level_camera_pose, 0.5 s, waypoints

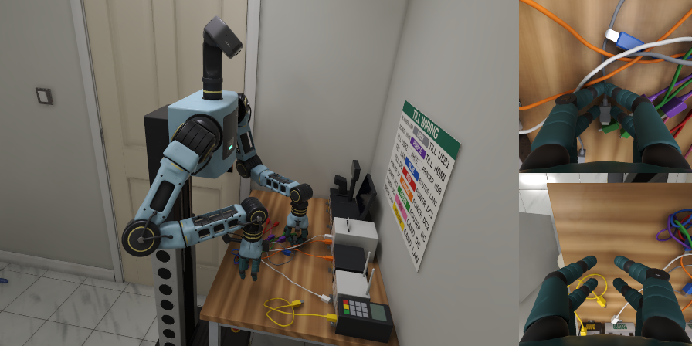R 13 700 789, 0 100 0, 16 0 99, 23, tips 19 -19 131, 19 20 131, -19 19 131, -19 -20 131. L 192 783 1072, 0 100 0, -99 0 14, 0, tips 18 3 131, 19 -7 132, -19 -13 131, -19 13 130. Base. Camera 798, 2 41 91, 100 -6 0
R503675447500600500516500599023t500500500i500500500m500500500r500500500 L548696518500600500401500514000t500500500i500500500m500500500r500500500 B500500500

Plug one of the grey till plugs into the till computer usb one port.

Rt500499499i500501500 L548691519500600500401500515000t500471479i500543464m500540470r500460470
